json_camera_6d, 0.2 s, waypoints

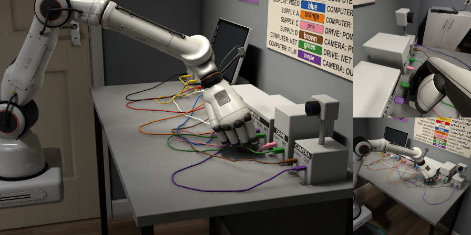R 213 66 1414, 44 73 53, 19 50 -84, 0, tips 24 52 156, 27 76 158, 9 61 105, -14 57 94, -30 55 85. Base. Camera 1327, -1 -95 -31
{"arm": {"position": [0.213, 0.066, 1.414], "rotation": [0.880, -0.467, -0.084, 0.186, 0.503, -0.844], "gripper": 0.000, "thumb": [0.024, 0.052, 0.156], "index": [0.027, 0.076, 0.158], "middle": [0.009, 0.061, 0.105], "ring": [-0.014, 0.057, 0.094], "little": [-0.030, 0.055, 0.085]}, "base": [0.000, 0.000, 0.000]}

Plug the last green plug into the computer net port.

{"arm": {"position": [0.213, 0.066, 1.414], "rotation": [0.880, -0.467, -0.084, 0.186, 0.503, -0.844], "gripper": 0.000, "thumb": [0.027, 0.071, 0.146], "index": [0.030, 0.059, 0.147], "middle": [0.009, 0.061, 0.101], "ring": [-0.014, 0.057, 0.090], "little": [-0.030, 0.056, 0.081]}, "base": [0.000, 0.000, 0.000]}
